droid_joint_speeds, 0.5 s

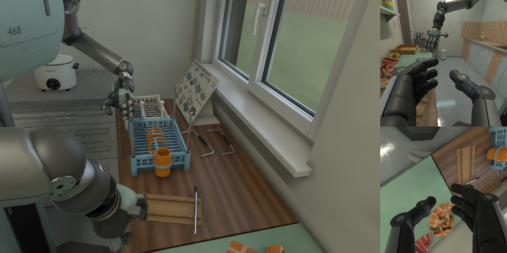R joints 64 70 -88 120 -50 -3 44, 421 -213 237, 10 46 -88, 1 89 47, 25, tips 0 -23 145, 23 21 146, 0 20 146, -23 21 146. L joints -46 47 9 119 -52 43 96, 249 161 304, 22 -98 -1, -98 -22 -2, 20, tips 0 20 145, 23 -18 147, 0 -18 146, -23 -17 147. Torso joints 923. Base. Camera 558 -560 689, -7 87 -49, 99 12 8

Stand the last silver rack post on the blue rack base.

[0.00, 0.00, 0.00, 0.00, 0.00, 0.00, 0.00, 0.79, 0.000, 0.000, 0.000, 0.000, 0.000, 0.000, 0.000, 0.000, 0.000, 0.000, 0.000, 0.000, -0.19, 0.03, 0.41, 0.46, 0.07, -0.29, 0.43, 0.84, 0.000, 0.000, 0.000, 0.000, 0.000, 0.000, 0.000, 0.000, 0.000, 0.000, -0.002, 0.000, -0.001, 0.000, 0.000, 0.000]
